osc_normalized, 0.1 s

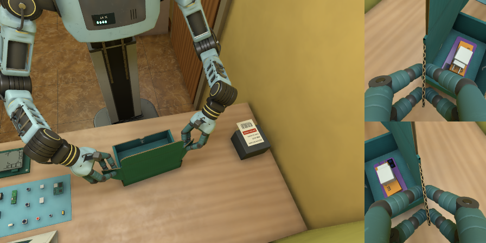R 509 -169 166, 30 56 -77, 88 -48 -1, 0, tips 19 -8 130, 19 5 130, -19 9 131, -19 -4 130. L 514 110 166, 27 -57 -77, -90 -44 1, 0, tips 19 5 131, 19 -8 130, -19 -8 131, -19 5 130. Base. Camera 791 -126 915, -43 29 -86, 40 91 11

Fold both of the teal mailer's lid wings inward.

[-0.015, 0.012, 0.004, -0.005, 0.000, -0.106, 1.00, 0.000, 0.000, 0.000, 0.000, 0.000, 0.000, 0.000, 0.000, 0.000, 0.000, 0.000, 0.000, -0.010, -0.014, 0.000, 0.003, 0.013, 0.111, 1.00, 0.000, 0.000, 0.000, 0.000, 0.000, 0.000, 0.000, 0.000, 0.000, 0.000, 0.000, 0.000, 0.000, 0.000, 0.000]
